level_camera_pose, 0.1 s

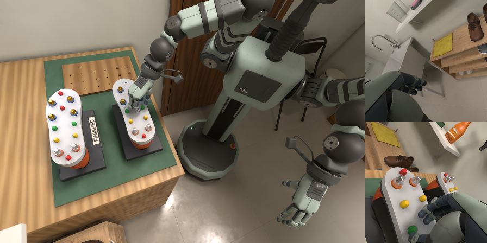R -64 538 388, -1 100 0, -67 -1 -74, 24, tips 13 21 104, 20 58 105, 5 58 105, -9 34 55. L 350 488 76, 0 100 0, 38 0 92, 81, tips 13 10 103, 18 -89 104, 3 -89 105, -11 -90 102. Base. Camera 737, 13 84 52, 99 -15 0
R484635347499600500433499426024t500500500i500500500m500500500r500500500 L588622269500600500538500592081t500500500i500500500m500500500r500500500 B500500500

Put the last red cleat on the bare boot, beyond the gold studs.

R483631347499600500433499426024
